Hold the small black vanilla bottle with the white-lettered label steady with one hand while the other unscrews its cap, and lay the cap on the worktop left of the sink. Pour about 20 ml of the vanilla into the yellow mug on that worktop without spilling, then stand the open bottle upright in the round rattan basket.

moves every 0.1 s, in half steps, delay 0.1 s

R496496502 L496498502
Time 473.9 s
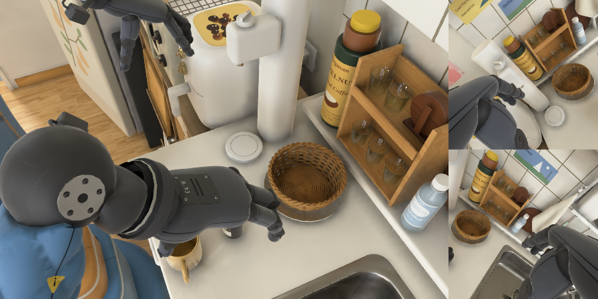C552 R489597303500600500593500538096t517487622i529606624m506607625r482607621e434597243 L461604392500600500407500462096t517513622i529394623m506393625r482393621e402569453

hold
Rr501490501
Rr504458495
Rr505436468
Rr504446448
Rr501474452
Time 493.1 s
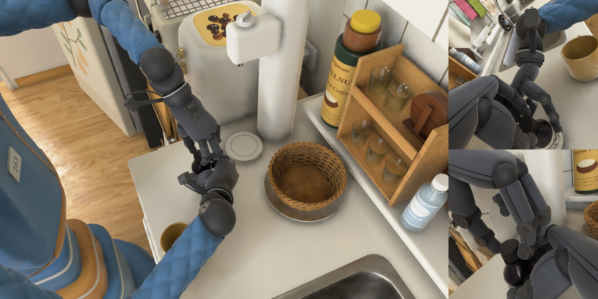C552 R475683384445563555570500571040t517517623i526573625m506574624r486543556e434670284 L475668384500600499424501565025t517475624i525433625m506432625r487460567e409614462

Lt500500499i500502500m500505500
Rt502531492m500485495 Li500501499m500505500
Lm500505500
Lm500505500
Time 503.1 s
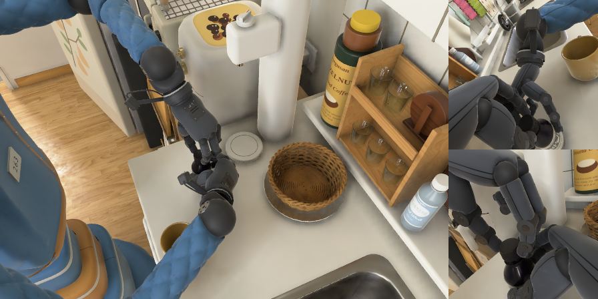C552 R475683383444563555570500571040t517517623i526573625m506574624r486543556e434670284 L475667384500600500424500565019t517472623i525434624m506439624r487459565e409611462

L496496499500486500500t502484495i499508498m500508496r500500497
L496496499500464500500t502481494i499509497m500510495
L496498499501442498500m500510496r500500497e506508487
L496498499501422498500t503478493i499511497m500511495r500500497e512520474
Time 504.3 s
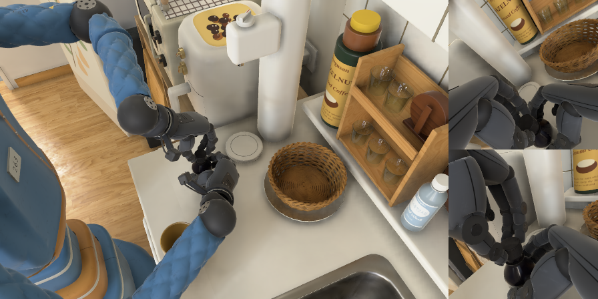C552 R476683383444563555570500571040t517517623i526573625m506574624r486543556e434670284 L475667384500600500431500427017t516471623i525434624m506439624r487458557e418614436

L496496502502460501500
L496498502502482501500
Lt504477491i499512496m500512494r500499499
Lt504482494i499509497m500510495
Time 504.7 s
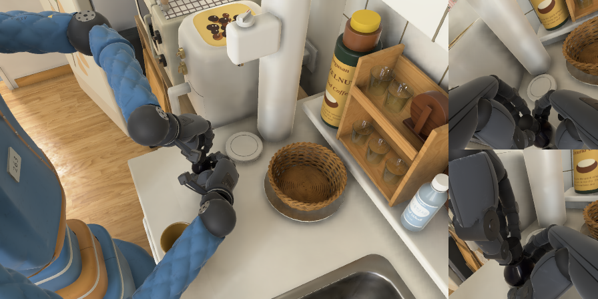C552 R476683383444563555570500571040t517517623i526573625m506574624r486543556e434670284 L474667384500600500452500412017t516471623i525434624m506439624r486458557e419615427

hold
L499494502m500509496
L499488502
L499486502t502480494i499510497m500510496
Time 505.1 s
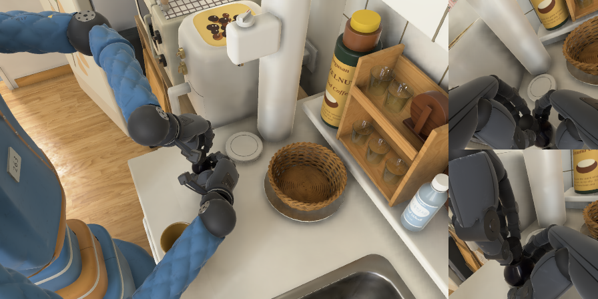C552 R476683383444563555570500571040t517517623i526574625m506574624r486543556e434670284 L474667384500600500452500412018t517471623i525434624m506439624r486457556e419615427

L497486500
L497486500t503477492i499512497m500511495
L497486500t503479493i499511497m500510495
Rt504532492i499485497m500484495 L496488502t502482494i499510497m500509496
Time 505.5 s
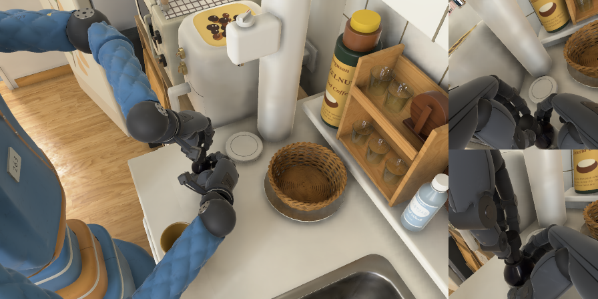C552 R475683383444563555570500571040t517517623i526573625m506574624r486543556e434670284 L475664384500600500452500412018t517471623i525434624m506440624r486457556e419613427

hold
hold
hold
L493492502
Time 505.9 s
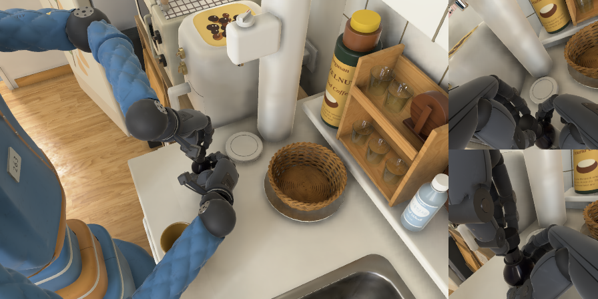C552 R475683383445563555570500571040t518517624i526574625m506574624r486543556e434670284 L474663384500600500452500412018t517471623i525434624m506440624r486457556e419613427

L486486501e500482506
L466484499e498474517
L448488499500502500500e497484524
L438504499500508500500
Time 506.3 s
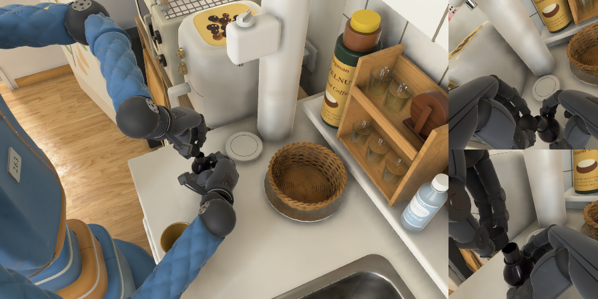C552 R475683383445563555570500571040t518517624i526574625m506574624r486543556e434670284 L470661384500600500451500413018t517471623i525434624m506440624r486457556e419609429

L436522497500514500500t502479493i499511497m500510495
L443540498500522500500t502476491i499513496m500512494
L456550499499528502500t503473490i499514496m500513494
Rt502532491 L463556500500532503500e492540530
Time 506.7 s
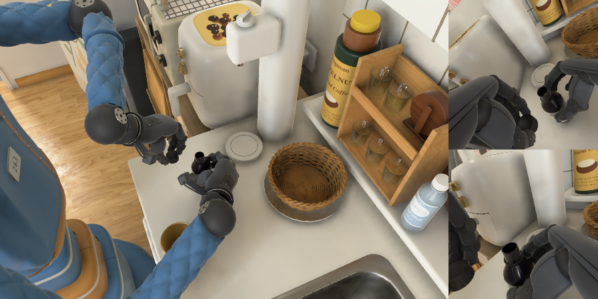C552 R475683383445563555570500571040t518517624i526574625m506574624r486543556e433670284 L457668383501600500440500420017t517471623i525434624m506440624r486457556e418611436

L466558499502532501500t503476491i499513496m500512494e490546526
L473560500500526500500t502481494i499511497m500510496e487556524
L479560500500520500500t502482495i499510497m500509496e484568518
L486560501500510500500e482570511
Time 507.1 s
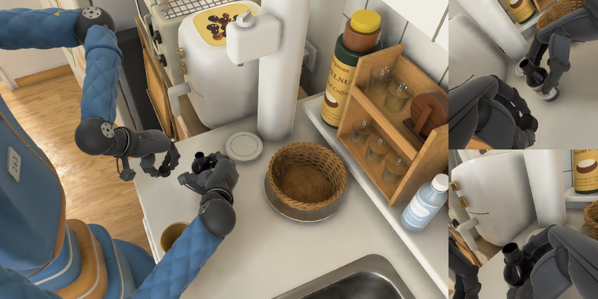C552 R475683383445563555570500571040t517517624i526574625m506574624r486543556e434670284 L451681383500600500424500435018t517471623i525433624m506439624r486457556e416621441

L493552502498504499500e483558504
L496538502e489538501
L497524500500500500500e493520499
L497512500e496516499
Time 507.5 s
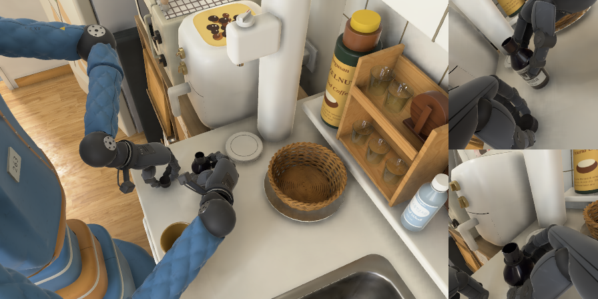C552 R475683383445563555570500571040t517517624i526574625m506574624r486543556e434670284 L450692383500600500422500437018t516471623i525434624m506440624r486457556e413633442

L499504502t502486496i499507498m500507497e494516500
L499502502t501495499i500503499m500502499
Lt500501500i500499500m500499500
Lt500501500i500499500m500499500
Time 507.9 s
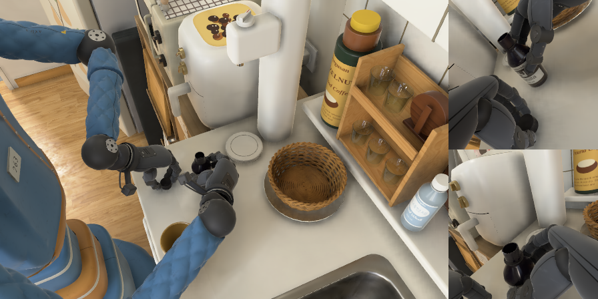C552 R475683383445563555570500571040t517517624i526574625m506574624r486543556e434670284 L450693383500600500422500437019t517472623i525433624m506439624r486457556e412636442

Lt500502500i500498500m500498500
Lt500502500i500498500m500498500
Lt500505500i501494500m500492500r500501502
Lt500509500i501490500m500487500r500502506
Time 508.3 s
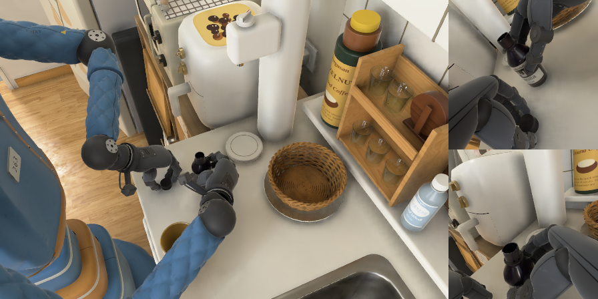C552 R475683383445563555570500571040t517517624i526574625m506574624r486543556e434670284 L450693383500600500422500437024t517474623i526431624m506437624r486457556e412636442

Li501493500r500503506
Lt500505500i500497500r500502507
Li500501500r500501505
Lr500500504
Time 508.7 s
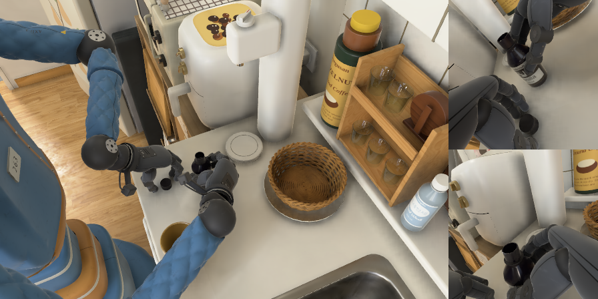C552 R475683383445563555570500571040t517517624i526574625m506574624r486543556e434670284 L450693383500600500422500437042t516482623i526423624m506424624r487460564e412636442

hold
hold
hold
R497490500 L497492500
R497478500 L497484500
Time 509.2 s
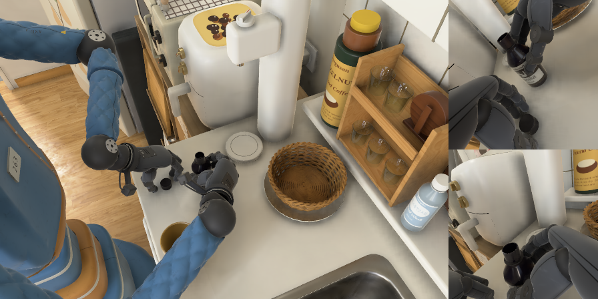C552 R475683383444563555570500571040t517517623i526574625m506574624r486543556e434670284 L450693383500600500422500437042t516483623i526424624m506424624r487460566e412636442

R499454502 L497470500
R499434502 L496456499500502500500
R499418502 L494444492500508500500
R497412500 L492438485500516500500
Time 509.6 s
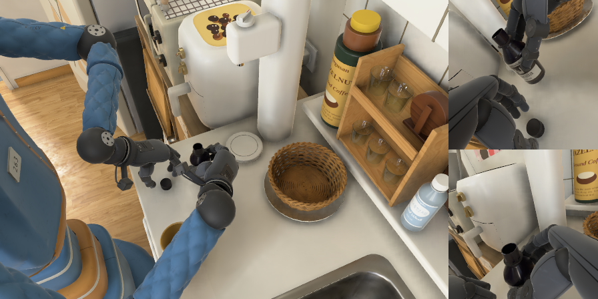C552 R475673383445563555570500571040t517517623i526574625m506574624r486543556e436668284 L450686382500600500421500438042t516483623i526424624m506424624r487460566e413633442

R498414490500500497500 L490438475500524500500
R500424479499502492500 L488440468500528500500e508470497
R503444457500502484500 L488442463500532500500e510462495
R505466433501500477500 L488444463500534500500e511442496
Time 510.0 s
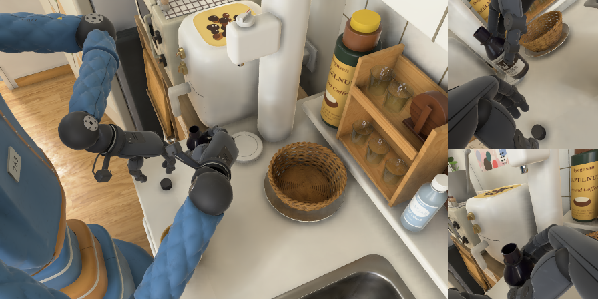C552 R476656380448565555571497571040t517517623i526574625m506574624r486543556e441662282 L448673376500600500411500454042t516483623i526424624m506424624r487460566e415626442

R508482414502500470500 L489442461500536500500e510442498
R509492404502502464500 L486442461500536500500
R509496402502502464500 L486444461500536500500e504456495
R510496400502502464500 L488444463497534500500e501440498
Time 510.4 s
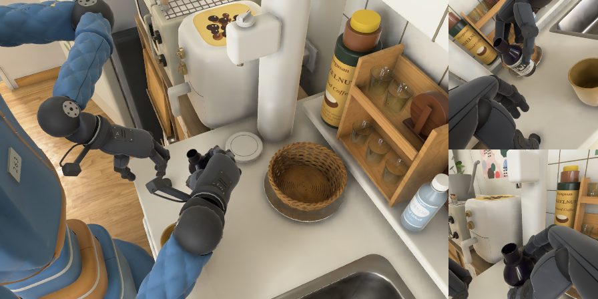C552 R479653360466575557569479569040t517517623i526574625m506574624r486543556e435658267 L446661367500600501402500480042t516483623i526424624m506424624r487460566e417615441

R510500403502502464500 L488450468497530500500e500448497
R507504410500502463500 L488456474500526500500
R505516427500502463500 L490468481500520500500
R501528448499500465500 L495480488500512500500e499478502
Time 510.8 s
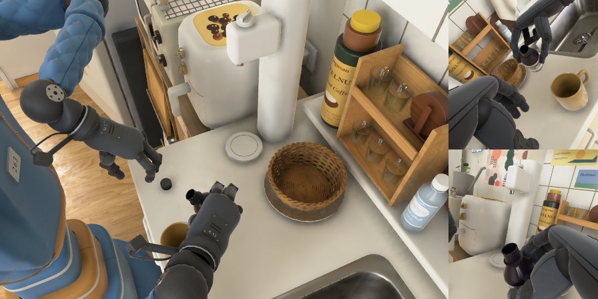C552 R483654340489581558562460568040t517517623i526574625m506574624r486543556e421656251 L444651360500600500400500502042t516483623i526424624m506424624r487460566e417604440

R495542472499500465500 L497490495
R489550491499500465500
R489546498498500466500
R489534501498500469500 L497498503
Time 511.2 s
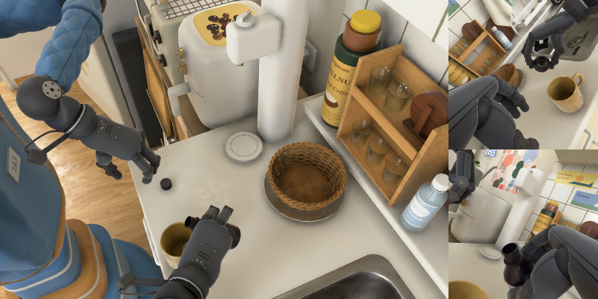C552 R483664334511581558549445568040t517517623i526574625m506574624r486543556e407663251 L444649359500600500400500505042t516483623i526424624m506424624r487460566e417601439

R490520502497500470500
R490510502497500470500
R490502502498500475500
R490498502498500477500
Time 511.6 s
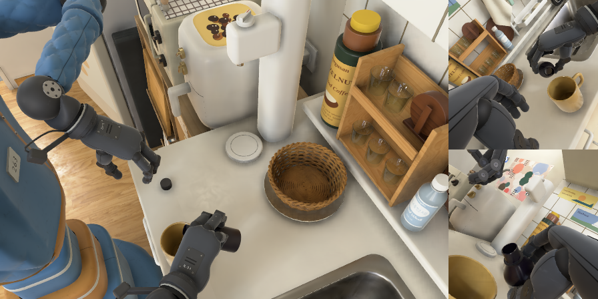C552 R482669334529577556535437569040t517517623i526574625m506574624r486543556e398668254 L444650359500600500400500505042t516483623i526424624m506424624r487460566e417601439

R493496502499500483500
R494496500501500490500
hold
hold
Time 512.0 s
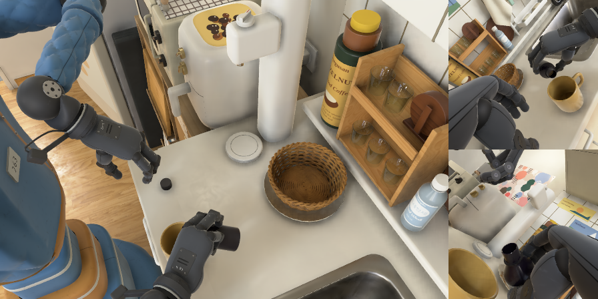C552 R481669334537574556528433569040t517517623i526574625m506574624r486543556e394671256 L444650359500600500400500505042t516483623i526424624m506424624r487460566e417601439

hold
R496496505499498489500
R495496506497498479500
R495494506497498476500
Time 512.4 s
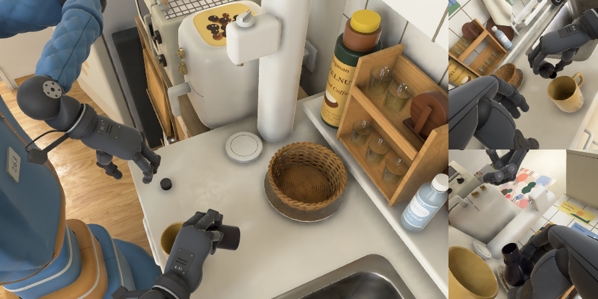C552 R481669335541572556524432569040t517517623i526574625m506574624r486543556e393671257 L444650359500600500400500505042t516483623i526424624m506424624r487460566e417601439

R496494505497500476500
R497494503499500486500
Rt503534490i498481495m500482495
hold
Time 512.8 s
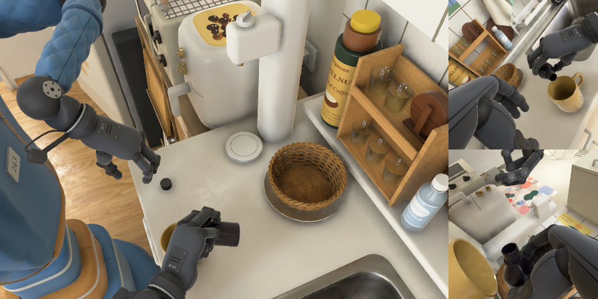C552 R481668335549567556515431570040t517517623i526573625m506574624r486543556e391674259 L444650359500600500400500505042t516483623i526424624m506424624r487460566e417601439

hold
R496496502499500492500
R496496502501500487500
R494496500499500492500
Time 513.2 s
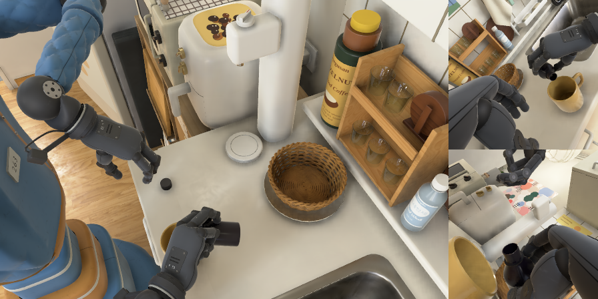C552 R481668335552565555512430570040t517517624i526573625m506574625r486543556e390674260 L444650359500600500400500505042t516483623i526424624m506424624r487460566e417601439

hold
hold
hold
R496496502501500496500
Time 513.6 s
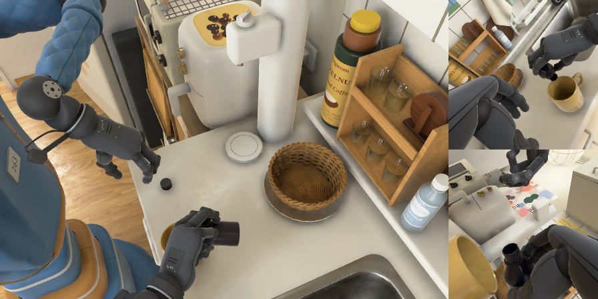C552 R481668335553564555511430571040t517517624i526573625m506574625r486543556e389675260 L444650359500600500400500505042t516483623i526424624m506424624r487460566e417601439

R496496502501500490500
hold
R496496502500502497500
hold
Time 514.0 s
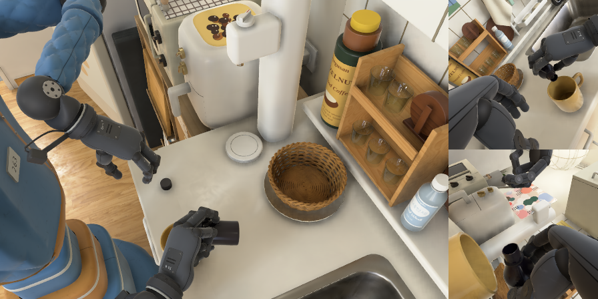C552 R481668335556562555508429570040t517517624i526573625m506574625r486543556e388675262 L444650359500600500400500505042t516483623i526424624m506424624r487460566e417601439

hold
hold
R497496500500500494500
R497496500499500489500
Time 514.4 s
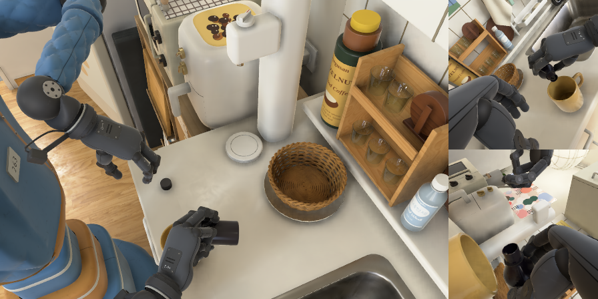C552 R481668335557561555508429570040t517517624i526573625m506574625r486543556e387676262 L444650359500600500400500505042t516483623i526424624m506424624r487460566e417601439

R496496502499500492500
hold
hold
hold
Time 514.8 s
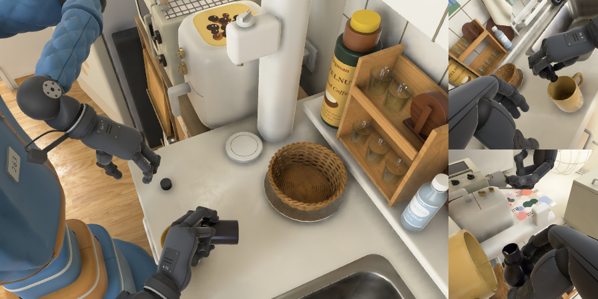C552 R481668335560559555505429571040t517517624i526573625m506574625r486543556e386676263 L444650359500600500400500505042t516483623i526424624m506424624r487460566e417601439

R497496500500500494500
R496496502499500489500
R496496502499500492500
hold
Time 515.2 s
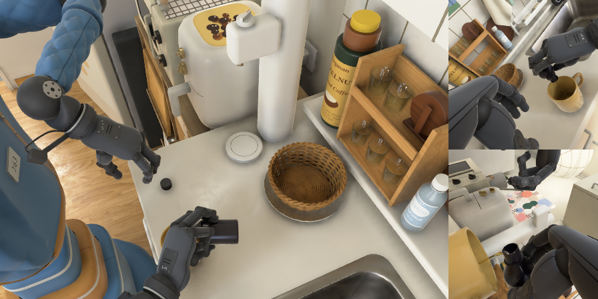C552 R481668335562556555501429571040t517517624i526573625m506574625r486543556e385677264 L444650359500600500400500505042t516483623i526424624m506424624r487460566e417601439

hold
hold
R497496500500500494500
R494494500499500489500
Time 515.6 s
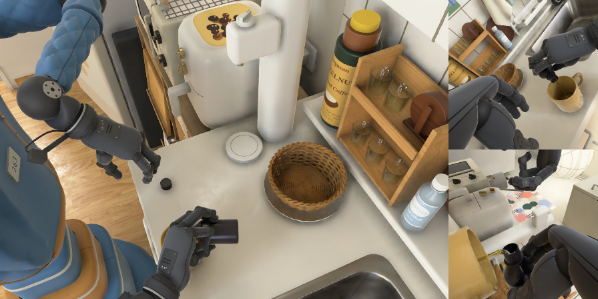C552 R481668335563555555501429571040t517517624i526573625m506574625r486543556e385677265 L444650359500600500400500505042t516483623i526424624m506424624r487460566e417601439

hold
hold
hold
hold
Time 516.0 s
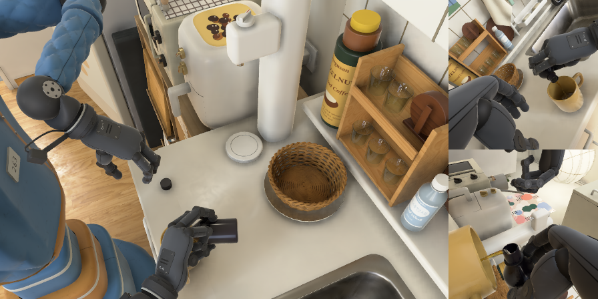C552 R480667335565553555498429571040t517517624i526573625m506574625r486543556e384678266 L444650359500600500400500505042t516483623i526424624m506424624r487460566e417601439

R497496500500500497500
hold
R496496502500500497500
hold
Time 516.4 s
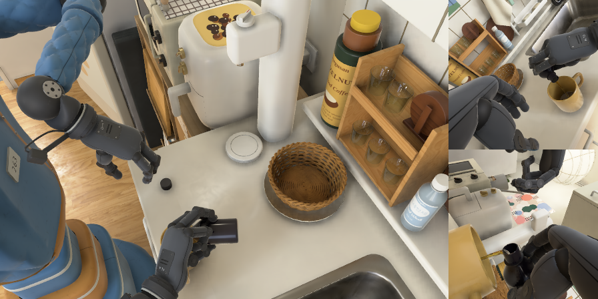C552 R480667335566552555497430571040t517517624i526573625m506574625r486543556e384678266 L444650359500600500400500505042t516483623i526424624m506424624r487460566e417601439

hold
hold
hold
hold
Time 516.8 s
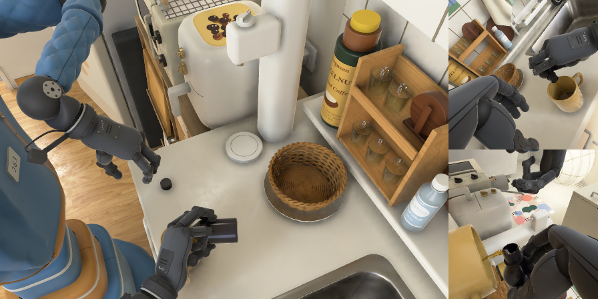C552 R480667335566552555496430571040t517517624i526573625m506574625r486543556e383678266 L444650359500600500400500505042t516483623i526424624m506424624r487460566e417601439

hold
hold
hold
hold
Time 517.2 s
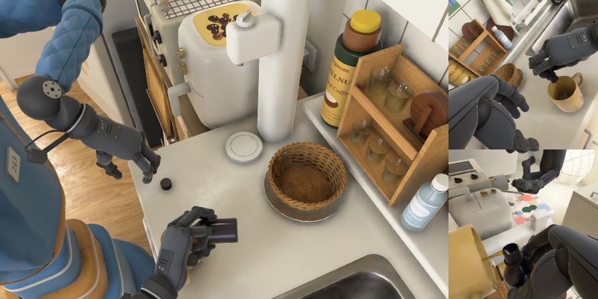C552 R480667335566552555496430571040t517517624i526573625m506574625r486543556e383678266 L444650359500600500400500505042t516483623i526424624m506424624r487460566e417601439

hold
hold
R500498500501500511500
R502500501502500525500
